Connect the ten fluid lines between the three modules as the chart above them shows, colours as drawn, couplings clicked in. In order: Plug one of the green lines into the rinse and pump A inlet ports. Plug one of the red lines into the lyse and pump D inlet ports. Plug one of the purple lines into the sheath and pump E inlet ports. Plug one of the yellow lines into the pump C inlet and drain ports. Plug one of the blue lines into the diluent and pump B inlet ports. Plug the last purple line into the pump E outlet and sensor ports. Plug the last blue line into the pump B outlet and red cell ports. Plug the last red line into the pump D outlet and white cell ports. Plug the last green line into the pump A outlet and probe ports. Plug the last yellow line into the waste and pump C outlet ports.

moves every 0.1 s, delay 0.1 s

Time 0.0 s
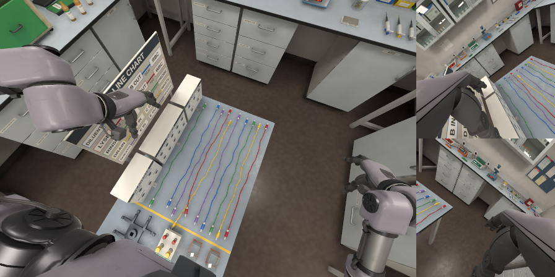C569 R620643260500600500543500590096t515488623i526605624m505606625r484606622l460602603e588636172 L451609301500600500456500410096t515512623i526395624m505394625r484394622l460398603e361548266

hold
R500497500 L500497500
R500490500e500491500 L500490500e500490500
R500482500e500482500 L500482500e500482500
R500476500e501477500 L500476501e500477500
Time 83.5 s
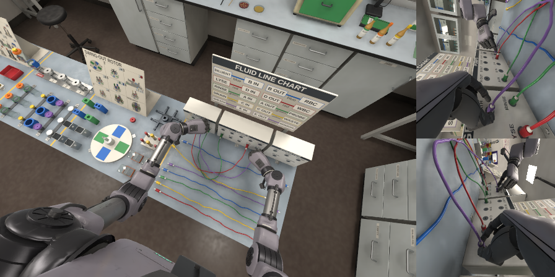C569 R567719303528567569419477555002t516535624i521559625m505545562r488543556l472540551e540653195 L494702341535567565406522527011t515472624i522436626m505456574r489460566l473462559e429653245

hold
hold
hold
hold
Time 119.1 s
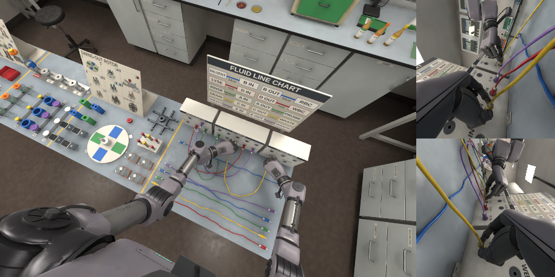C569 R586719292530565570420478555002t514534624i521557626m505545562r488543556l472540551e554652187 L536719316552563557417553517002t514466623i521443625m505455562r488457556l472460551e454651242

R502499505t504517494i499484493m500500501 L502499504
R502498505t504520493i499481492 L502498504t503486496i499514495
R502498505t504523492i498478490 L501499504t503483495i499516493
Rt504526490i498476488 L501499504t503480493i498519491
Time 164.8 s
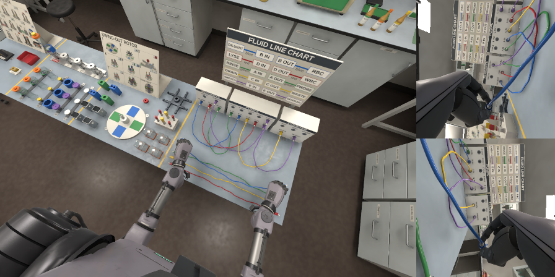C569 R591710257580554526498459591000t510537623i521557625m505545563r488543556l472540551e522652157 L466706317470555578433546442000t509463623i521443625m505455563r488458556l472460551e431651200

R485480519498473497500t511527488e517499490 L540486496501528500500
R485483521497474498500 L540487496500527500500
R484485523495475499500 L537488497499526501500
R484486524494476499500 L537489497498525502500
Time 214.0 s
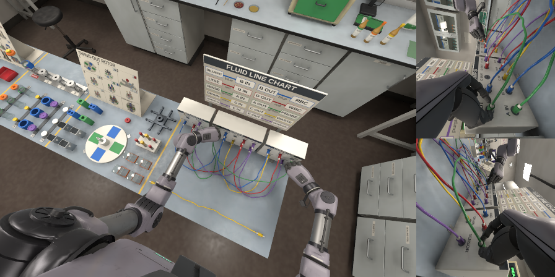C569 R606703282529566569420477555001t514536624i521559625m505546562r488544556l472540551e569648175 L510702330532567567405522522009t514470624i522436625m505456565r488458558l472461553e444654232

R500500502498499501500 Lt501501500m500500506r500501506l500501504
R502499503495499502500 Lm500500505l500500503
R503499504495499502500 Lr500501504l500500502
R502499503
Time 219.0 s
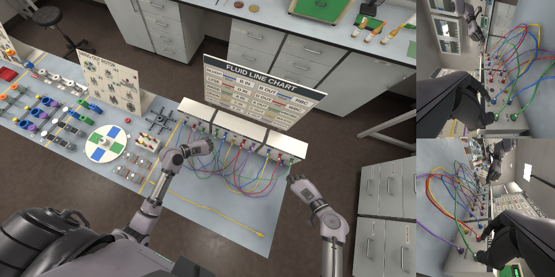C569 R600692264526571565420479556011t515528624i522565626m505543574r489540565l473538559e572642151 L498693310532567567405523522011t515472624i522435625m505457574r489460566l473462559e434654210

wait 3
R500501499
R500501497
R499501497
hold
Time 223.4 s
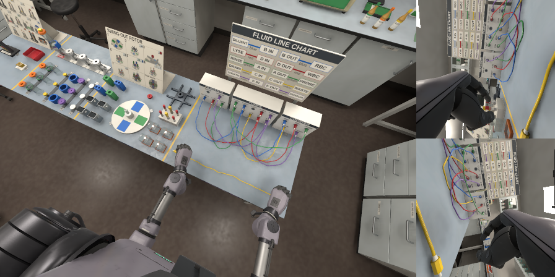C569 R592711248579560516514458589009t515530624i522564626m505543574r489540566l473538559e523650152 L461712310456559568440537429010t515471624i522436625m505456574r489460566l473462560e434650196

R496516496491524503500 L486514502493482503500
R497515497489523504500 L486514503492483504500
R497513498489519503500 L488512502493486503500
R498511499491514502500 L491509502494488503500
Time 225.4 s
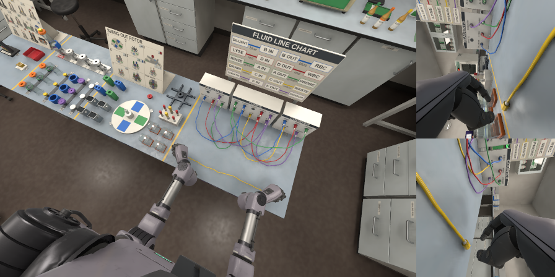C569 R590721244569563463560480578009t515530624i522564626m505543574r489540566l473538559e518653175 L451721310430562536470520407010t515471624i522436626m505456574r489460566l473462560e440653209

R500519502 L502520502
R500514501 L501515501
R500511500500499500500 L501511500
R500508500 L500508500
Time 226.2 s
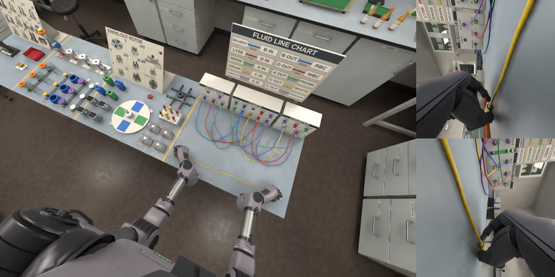C569 R590730245570562466557480580008t513530624i522564626m505543574r489540566l473538559e520654178 L452731311430562535470520407010t513471624i522436626m505456574r489460566l473462560e442654215

Rt502505500i500494500 Lt502495500i499505500
hold
Rt501505500i499493499 Lt502495500i500506500
Rt501502500i499492499 Lt501496500i499507499
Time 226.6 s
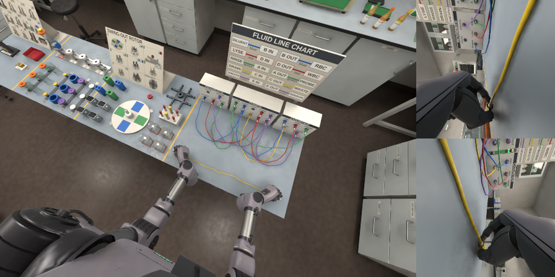C569 R590730245570562466557480580004t514533624i522561626m505543574r489540566l473538559e520654178 L452730311430562535470520407005t514467624i522438626m505456574r489460566l473462560e442654215

Rt501504499i499493498r500500499 Lt501498500
Rt502510497i499489496m500500497r500500497l500500498 Lt501497499i500506498
Rt502515494i499485493 Lt501492497i499510496m500500497r500500497l500500498
Rt502514495m500500497r500500497l500500497 Lt502486495i499515494
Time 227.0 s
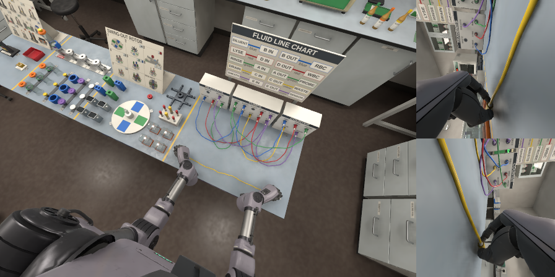C569 R590730245570562466557480580002t514534624i521558626m505543573r489540564l473538558e520654178 L452730312430562536470520407003t514466624i522440626m505456574r489460566l473462560e442654215

Rt503514496i499484494m500500497r500500497 Li499515494m500500497r500500497l500500497
Rm500500497l500500498 Li499515494m500500497r500500497
Rm500500497r500500497l500500498 Lm500500497r500500497l500500498
Lm500500497l500500498
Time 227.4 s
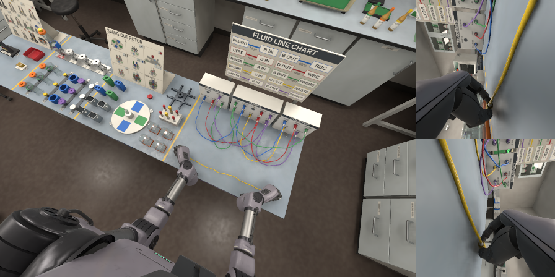C569 R590730245570562466557480580001t513535624i521558626m505543569r489540561l473538556e520654178 L452730312430562536470520407001t513464624i521441626m505456570r489460562l473462557e442654215

Rm500500497r500501497l500501498 Lm500500497r500500497l500500498
hold
R499499498501499500500t504518494i499481492m500500497r500501498l500501498 L499500498500501499500t504484495i499518493m500500497r500499497l500499498
R498486497506493498500t505527488i498473486m500501498r500501498l500501498 L498489496504509496500t505475490i498527487m500500497l500499498
R498470496512486496500t505526489m500501498 L498476495509517494500i498526487r500499498l500499498
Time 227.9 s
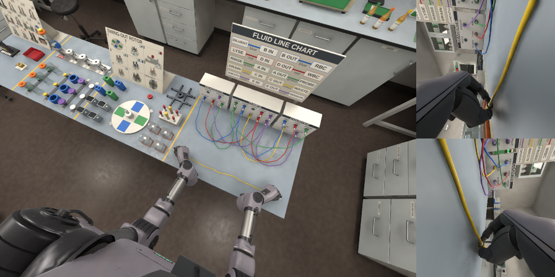C569 R590730245571563467556479580001t513535624i521558626m505543565r488541558l473539553e520654177 L452730311431563536470520407001t513464624i521441626m505456566r488459558l473462554e442654214

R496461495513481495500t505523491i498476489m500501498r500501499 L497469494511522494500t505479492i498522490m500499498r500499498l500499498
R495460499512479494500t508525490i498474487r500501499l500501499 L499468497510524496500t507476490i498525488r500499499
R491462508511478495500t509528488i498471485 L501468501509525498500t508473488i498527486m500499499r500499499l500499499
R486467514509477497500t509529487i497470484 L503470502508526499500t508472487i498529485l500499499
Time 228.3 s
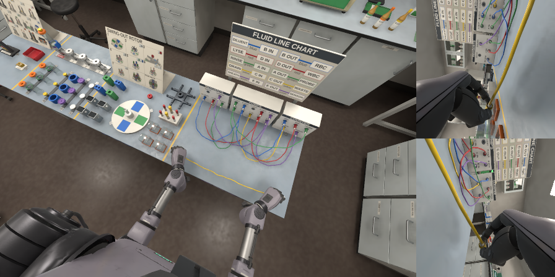C569 R588716245579561496534462586000t511536624i521557626m505545563r488542556l472540552e514651161 L452719311450561561447535422000t512464624i521442625m505455563r488458556l472461552e430651201

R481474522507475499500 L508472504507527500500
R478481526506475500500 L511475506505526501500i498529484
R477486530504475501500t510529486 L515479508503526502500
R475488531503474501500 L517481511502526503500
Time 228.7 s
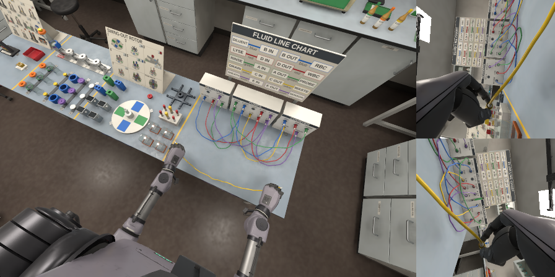C569 R581705255576558529503452588000t511536624i521557626m505545563r488543556l472540551e512648153 L456708312477555580423541450000t511463623i521442626m505455563r488457556l472460551e418649198

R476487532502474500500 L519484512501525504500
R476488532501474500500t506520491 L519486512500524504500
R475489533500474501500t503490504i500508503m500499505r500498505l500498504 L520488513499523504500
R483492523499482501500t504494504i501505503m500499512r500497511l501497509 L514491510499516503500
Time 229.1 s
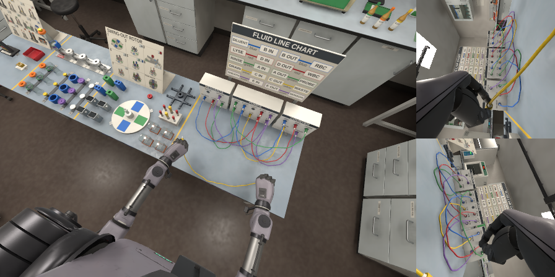C569 R570700269560557556471450582000t511546620i520547622m505545563r488543556l472540551e515650156 L465701317504553584409536482000t511463623i521442625m505455563r488457556l472460551e409649205

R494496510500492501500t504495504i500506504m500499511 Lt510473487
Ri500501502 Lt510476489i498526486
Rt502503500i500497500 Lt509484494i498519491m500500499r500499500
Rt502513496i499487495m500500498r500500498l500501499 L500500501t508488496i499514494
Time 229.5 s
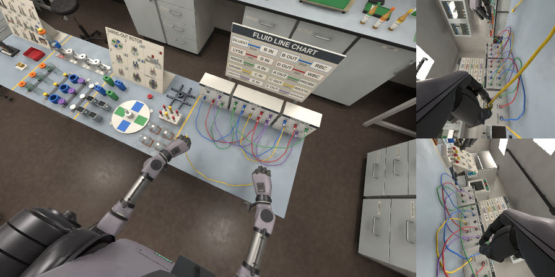C569 R565698275550558564459450577000t514541624i521552626m505543574r489540566l473537560e517651159 L469699319514554583406534494000t512464623i521442625m505455563r488457556l472460551e408649210

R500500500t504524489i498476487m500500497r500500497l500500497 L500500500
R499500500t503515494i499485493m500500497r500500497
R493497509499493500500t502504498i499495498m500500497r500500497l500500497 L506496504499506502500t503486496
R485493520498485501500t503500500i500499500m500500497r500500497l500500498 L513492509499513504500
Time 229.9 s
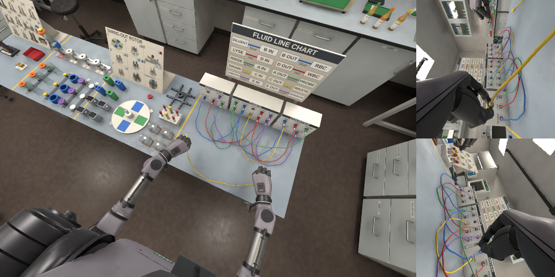C569 R565698275550558565459450576000t512544623i520548625m505543572r489540564l473537557e517651159 L469699319514554583406534494002t516465624i521442625m505455562r488456556l472460551e408649210

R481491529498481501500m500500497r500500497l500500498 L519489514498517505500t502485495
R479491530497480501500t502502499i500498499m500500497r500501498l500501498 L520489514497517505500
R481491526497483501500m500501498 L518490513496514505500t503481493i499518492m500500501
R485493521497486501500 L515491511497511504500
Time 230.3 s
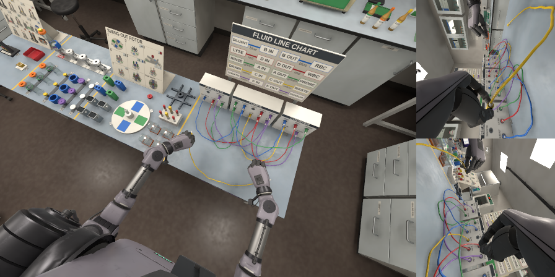C569 R557695286532561573442452566000t513541624i521550625m505543568r489540560l473538555e520653168 L477695323528558577405527514002t516465624i521442625m505455562r488456556l472460551e409651220

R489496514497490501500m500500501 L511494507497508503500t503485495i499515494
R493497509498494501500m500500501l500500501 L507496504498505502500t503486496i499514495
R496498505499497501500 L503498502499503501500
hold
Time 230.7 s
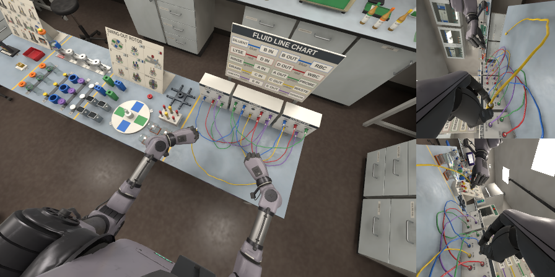C569 R551693293520564574433454558000t513542623i521550625m505544568r488541560l473538554e521654176 L482693326534562570406523525002t515465624i521442626m505455563r488456556l472460551e412652227

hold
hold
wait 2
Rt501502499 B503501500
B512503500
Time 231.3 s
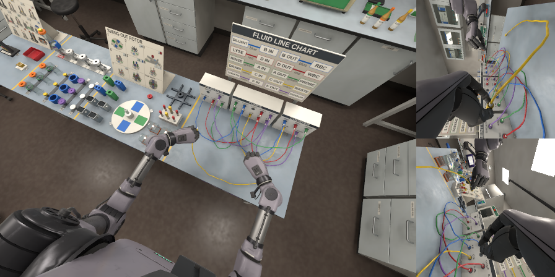C569 R551692293519564574433454557000t513542623i521550625m505544568r488541560l473538555e521654176 L482692327535562570406523526002t515465624i521442626m505455563r488456556l472460551e412652228

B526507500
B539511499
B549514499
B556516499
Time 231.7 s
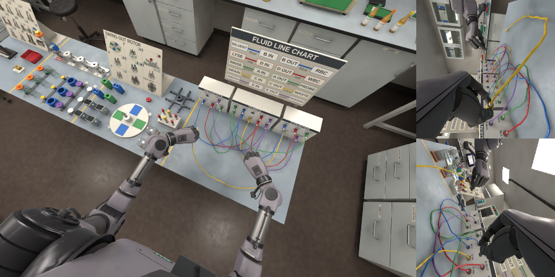C569 R551692293519564574433453557000t513541623i521550625m505544568r488541560l473538555e522654179 L482692326535562570406523526002t515465624i521442626m505455563r488456556l472460551e413652230

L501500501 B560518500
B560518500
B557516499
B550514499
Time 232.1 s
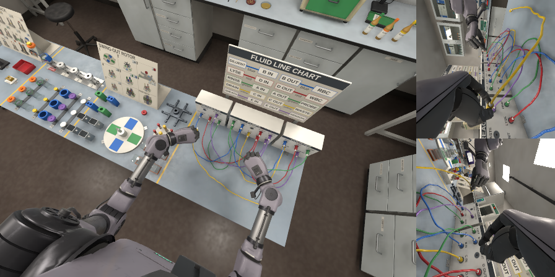C569 R551692293519564574433453557000t513541623i521550625m505544568r488541560l473538555e521654176 L482692327535562570406523526002t515465624i521442626m505455563r488456556l472460551e412652227

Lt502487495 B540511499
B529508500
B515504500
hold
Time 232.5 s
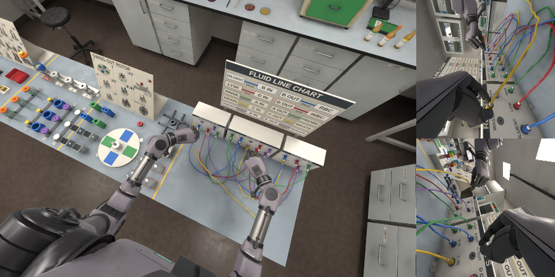C569 R551692293519564574433453557000t513541623i521550625m505544568r488541560l473538555e521654176 L482692327535562570406523526002t514465624i521442626m505455563r488456556l472460551e412652227

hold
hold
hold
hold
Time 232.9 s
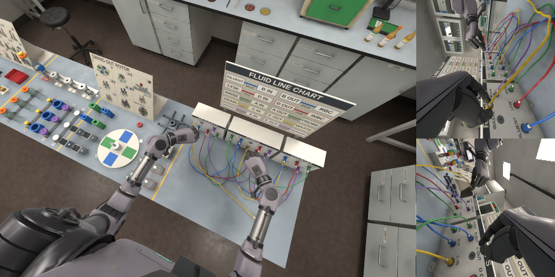C569 R551692293519564574433454557000t513541623i521550625m505544568r488541560l473538555e521654176 L482693326535562570406523526002t514465624i521442626m505455563r488456556l472460551e412652228

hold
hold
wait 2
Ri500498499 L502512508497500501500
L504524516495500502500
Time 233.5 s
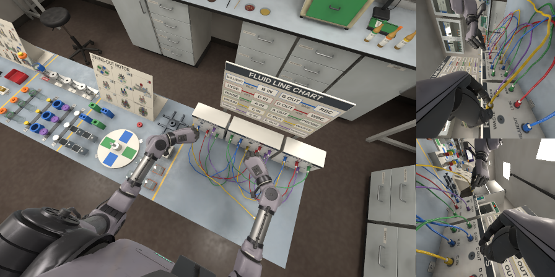C569 R551693293519564574433454558000t513541623i521550625m505544568r488541560l473538555e521654176 L483695327534564569406523525002t514465624i521442626m505455563r488456556l472460551e413652229

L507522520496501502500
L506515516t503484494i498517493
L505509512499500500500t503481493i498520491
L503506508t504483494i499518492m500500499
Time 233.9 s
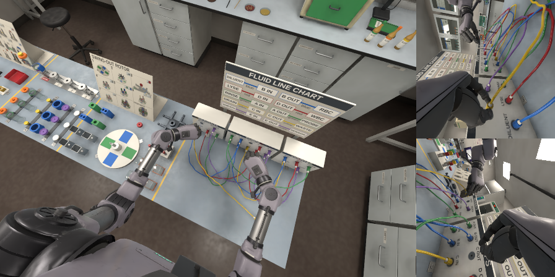C569 R551692293519564574433454558000t513541623i521550625m505544568r488541560l473538555e521654176 L485702334534567566406523525001t513464623i521442626m505455563r488456556l472460551e419653237

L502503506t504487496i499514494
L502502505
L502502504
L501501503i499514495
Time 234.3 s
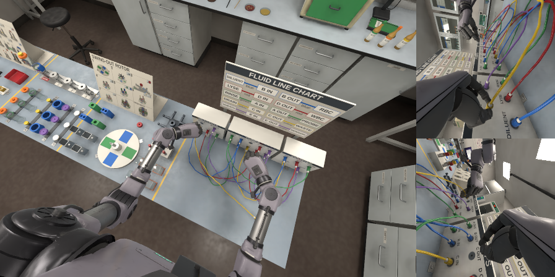C569 R551692293519564574433454558000t513541623i521550625m505544568r488541560l473538555e521654176 L486703336534567566406523525001t513465624i521442625m505455562r488456556l472460551e421653239

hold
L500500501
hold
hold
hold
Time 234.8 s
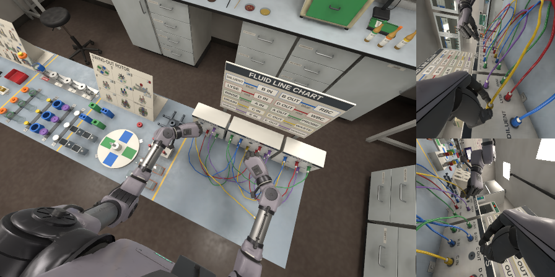C569 R551692293519564574433454557000t513541623i521550625m505544568r488541560l473538555e521654176 L486703337534567566406523525001t514465624i521442626m505455562r488456556l472460551e421653240

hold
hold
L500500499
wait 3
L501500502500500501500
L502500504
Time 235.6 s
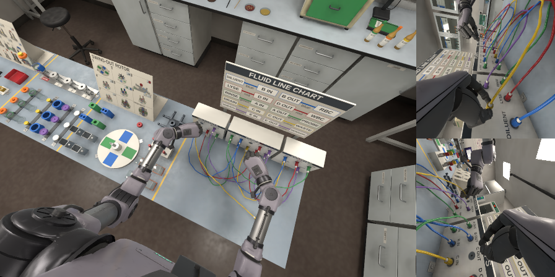C569 R551692293519564574433454557000t513541623i521550625m505544568r488541560l473538555e521654176 L486703337533567566406522525001t514465624i521442626m505455562r488456556l472460551e421653240

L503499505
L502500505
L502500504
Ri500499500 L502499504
